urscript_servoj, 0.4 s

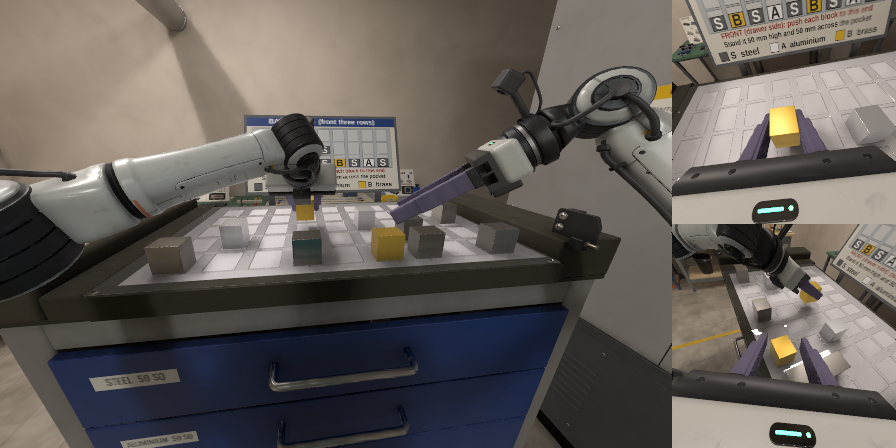R joints 91 39 -45 84 -75 84 -18, 549 -104 343, 31 76 -57, 93 -38 0, 60. L joints 111 15 -88 69 -123 78 63, 722 94 305, 82 10 -56, 12 -99 0, 42. Torso joints 386. Base. Head 2 19. Camera 165 2 448, 94 3 -33, 3 -100 0
servoj([1.5895, 0.6870, -0.7832, 1.4611, -1.3034, 1.4620, -0.3084]) # right
rq_move(135) # right
servoj([1.9426, 0.2540, -1.5309, 1.2010, -2.1397, 1.3576, 1.0973]) # left
rq_move(171) # left
set_torso([0.386])
set_base([0.000, 0.000, 0.0000])
set_head([0.0277, 0.3313])

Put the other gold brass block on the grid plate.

servoj([1.5888, 0.6893, -0.7821, 1.4660, -1.3028, 1.4614, -0.3063]) # right
servoj([1.9681, 0.4595, -1.4262, 1.3755, -1.9802, 1.2875, 0.8285]) # left
rq_move(191) # left
set_base([0.000, 0.000, -0.0002])
set_head([0.0260, 0.3316])
